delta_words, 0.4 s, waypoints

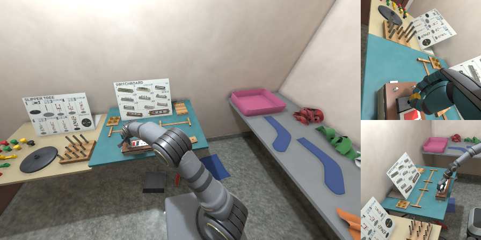R -319 607 439, 0 100 0, -76 0 65, 8, tips 13 29 105, 20 50 105, 5 50 105. Base. Head -10 44. Camera 694, 0 69 72, 100 0 0

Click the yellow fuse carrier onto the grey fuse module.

R right 3 down 24 close 8t500513495i498493497m500492496 B500500500
